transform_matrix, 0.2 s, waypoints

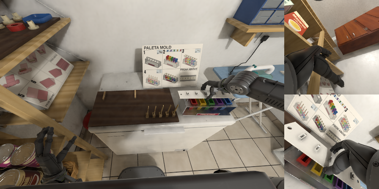R 481 -381 144, 0 1 -100, 100 -4 0, 51, tips 13 8 104, 20 71 105, 6 71 105, -8 35 47, -18 35 43. L 262 269 215, 99 -15 6, 1 -30 -95, 81, tips 13 10 103, 18 -89 104, 3 -90 105, -11 -90 102, -24 -88 86. Base. Head -3 50. Camera 127 -5 587, 64 -3 -77, -5 -100 0
right matrix: 0.041 0.999 -0.002 0.481 0.999 -0.041 0.010 -0.381 0.010 -0.003 -1.000 0.144; gripper: 0.051; thumb: 0.013 0.008 0.104; index: 0.020 0.071 0.105; middle: 0.006 0.071 0.105; ring: -0.008 0.035 0.047; little: -0.018 0.035 0.043
left matrix: -0.162 0.009 0.987 0.262 -0.942 -0.298 -0.152 0.269 0.293 -0.954 0.056 0.215; gripper: 0.081; thumb: 0.013 0.010 0.103; index: 0.018 -0.089 0.104; middle: 0.003 -0.090 0.105; ring: -0.011 -0.090 0.102; little: -0.024 -0.088 0.086
base: 0.000 0.000 0.000
head: -0.050 0.880

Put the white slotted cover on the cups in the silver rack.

right matrix: 0.045 0.999 -0.002 0.471 0.999 -0.045 0.009 -0.423 0.008 -0.003 -1.000 0.136; gripper: 0.037; thumb: 0.014 0.026 0.102; index: 0.019 0.063 0.104; middle: 0.005 0.063 0.104; little: -0.018 0.034 0.043
left matrix: -0.161 0.008 0.987 0.262 -0.942 -0.299 -0.151 0.269 0.294 -0.954 0.056 0.215
base: 0.000 0.000 0.001
head: -0.047 0.880
